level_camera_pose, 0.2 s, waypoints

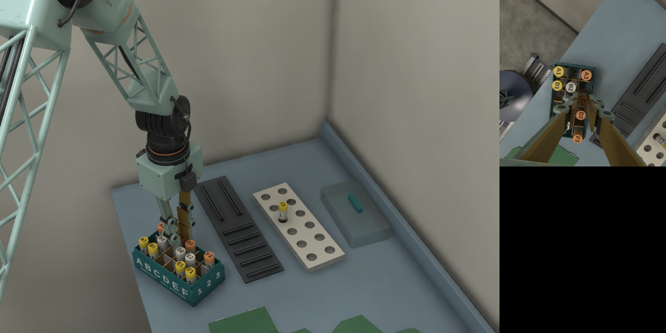R -192 1069 1072, 0 100 0, 65 0 76, 22. Base. Camera 1165, -2 63 78, 100 3 0
R452767518500600500565500576022 B500500500

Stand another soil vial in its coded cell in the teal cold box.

R452767518500600500564500577032
